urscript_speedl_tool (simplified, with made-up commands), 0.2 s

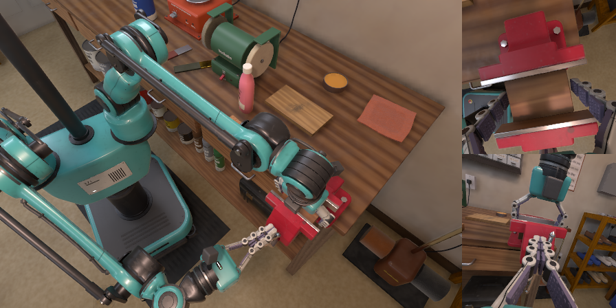R 74 634 194, 82 0 57, 57 0 -82, 0. L 166 651 268, 18 97 18, 70 1 -71, 113. Camera 730, -2 84 55, 100 2 0

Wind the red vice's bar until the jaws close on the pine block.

right: speedl(in_tool([0.000, 0.000, 0.000, 0.00, 0.00, 0.00]), a=5)
right: rq_move(255)
left: speedl(in_tool([0.000, 0.000, 0.000, 0.00, 0.00, 0.00]), a=5)
left: rq_move(5)
